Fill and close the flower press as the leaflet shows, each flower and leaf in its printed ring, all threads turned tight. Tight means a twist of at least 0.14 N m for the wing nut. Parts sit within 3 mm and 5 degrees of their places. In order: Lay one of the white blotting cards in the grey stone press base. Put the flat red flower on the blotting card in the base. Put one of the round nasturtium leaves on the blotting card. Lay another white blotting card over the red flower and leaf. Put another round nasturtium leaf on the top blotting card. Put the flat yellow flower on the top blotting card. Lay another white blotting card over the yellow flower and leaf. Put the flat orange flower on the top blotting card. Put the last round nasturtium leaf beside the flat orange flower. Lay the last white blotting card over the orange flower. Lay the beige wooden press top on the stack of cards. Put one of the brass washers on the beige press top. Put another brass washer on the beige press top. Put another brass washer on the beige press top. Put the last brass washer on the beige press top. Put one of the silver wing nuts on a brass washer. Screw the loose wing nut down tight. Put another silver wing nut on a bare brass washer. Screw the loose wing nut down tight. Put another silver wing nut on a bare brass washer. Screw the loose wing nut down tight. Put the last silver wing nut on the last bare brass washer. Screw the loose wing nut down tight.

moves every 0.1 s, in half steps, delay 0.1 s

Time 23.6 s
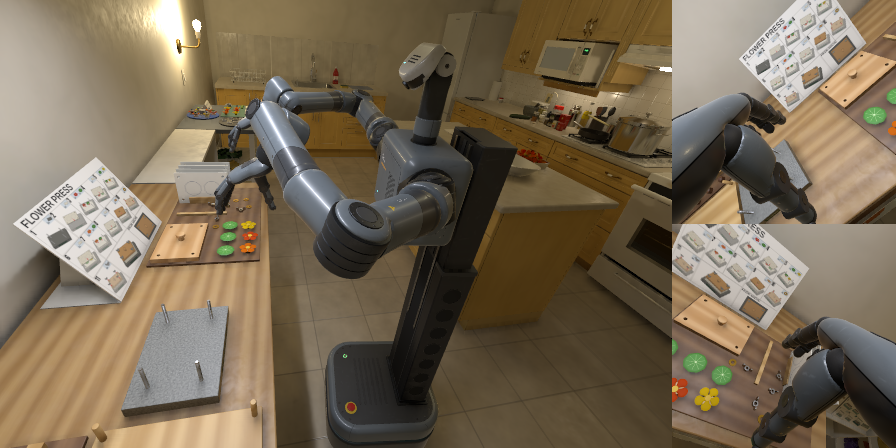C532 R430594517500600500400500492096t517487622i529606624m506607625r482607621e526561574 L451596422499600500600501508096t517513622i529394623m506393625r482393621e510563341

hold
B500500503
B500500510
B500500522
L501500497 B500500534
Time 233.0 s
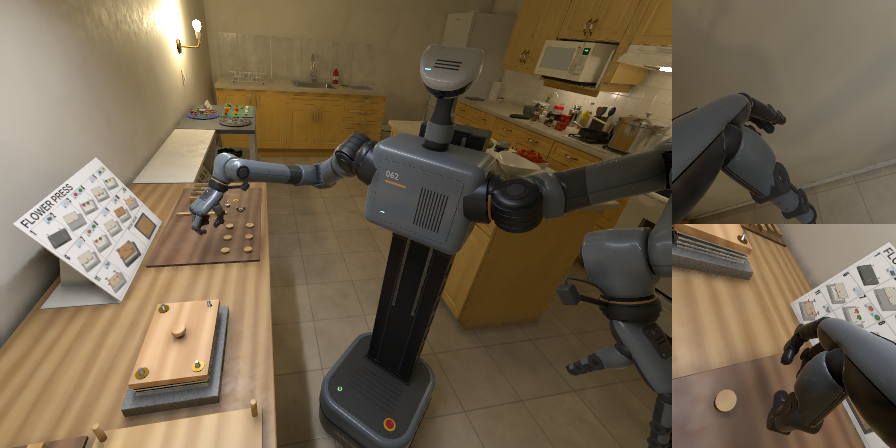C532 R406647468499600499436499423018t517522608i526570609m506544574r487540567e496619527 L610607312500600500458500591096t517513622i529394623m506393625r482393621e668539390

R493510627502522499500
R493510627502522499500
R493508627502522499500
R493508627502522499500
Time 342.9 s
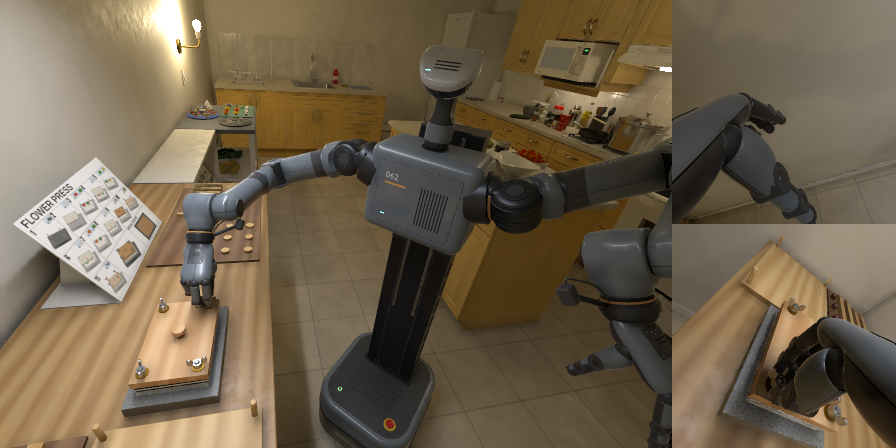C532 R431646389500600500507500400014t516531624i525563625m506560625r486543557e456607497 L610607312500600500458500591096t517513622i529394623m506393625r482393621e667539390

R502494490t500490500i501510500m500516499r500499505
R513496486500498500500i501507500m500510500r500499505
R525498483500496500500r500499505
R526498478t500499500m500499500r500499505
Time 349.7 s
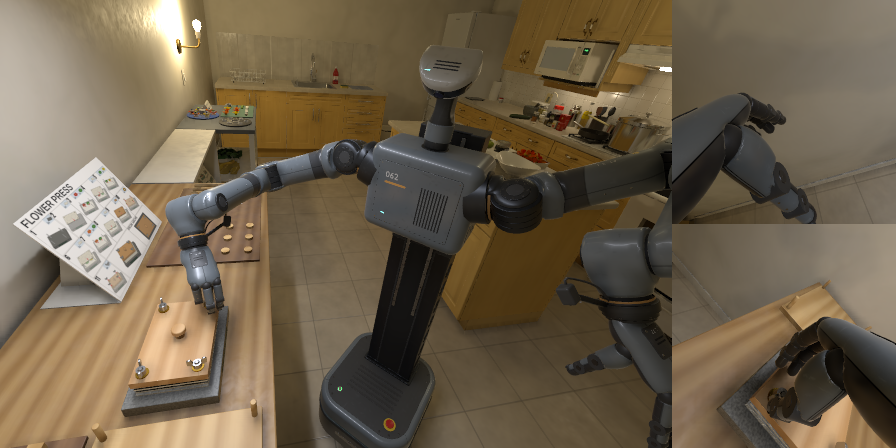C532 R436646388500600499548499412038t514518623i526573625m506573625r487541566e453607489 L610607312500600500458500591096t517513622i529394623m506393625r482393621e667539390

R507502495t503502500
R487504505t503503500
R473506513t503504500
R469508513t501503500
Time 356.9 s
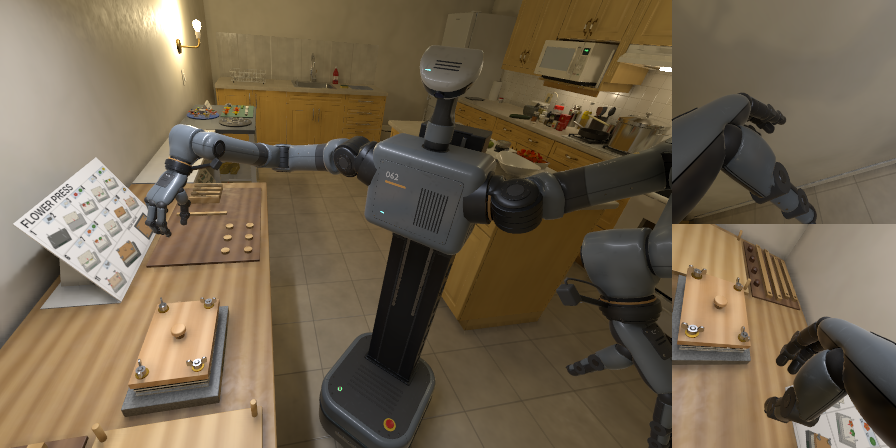C532 R403615420500600500459500409041t517518624i526575625m506575624r487540567e461599511 L610607312500600500458500591096t517513622i529394623m506393625r482393621e667539390

hold
hold
hold
hold
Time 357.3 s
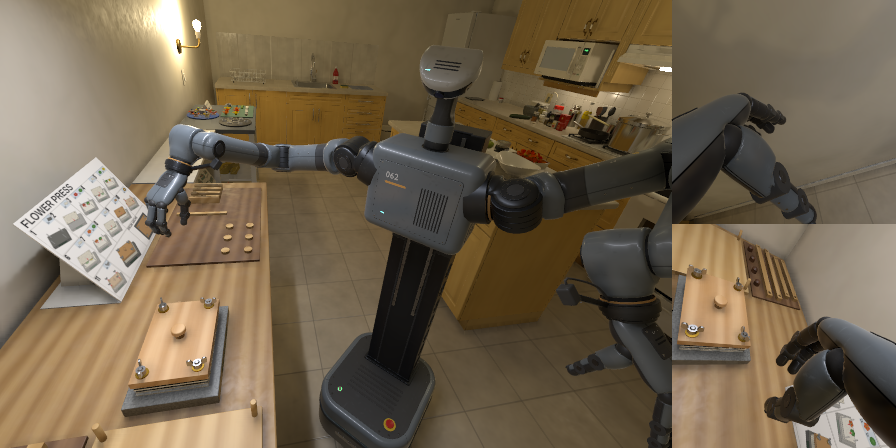C532 R403615420500600500459500409041t517518624i526575625m506575624r487540567e461599511 L610607312500600500458500591096t517513622i529394623m506393625r482393621e667539390

hold
hold
hold
hold
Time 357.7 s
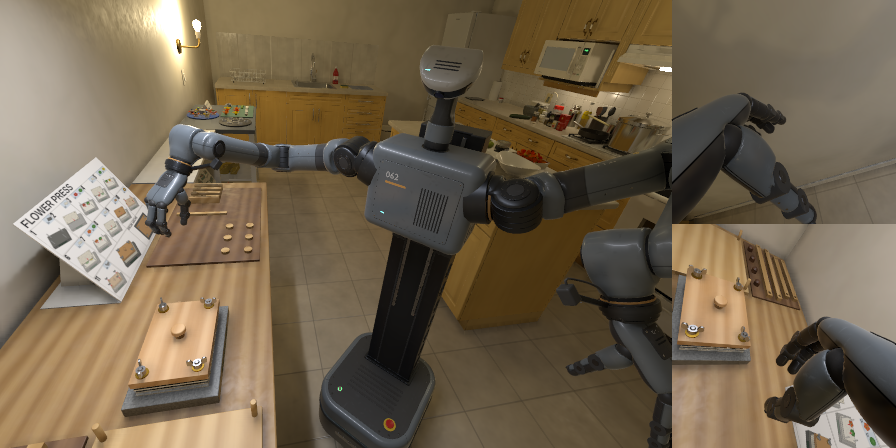C532 R403615420500600500459500409041t517518624i526575625m506575624r487540567e461599511 L610607312500600500458500591096t517513622i529394623m506393625r482393621e667539390

done
